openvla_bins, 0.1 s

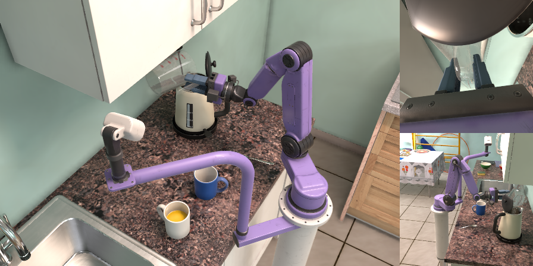R -37 -173 1403, -95 -26 17, -5 67 74, 26. Camera 2039, -1 -72 -69

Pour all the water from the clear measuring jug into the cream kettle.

129 127 128 125 124 133 0
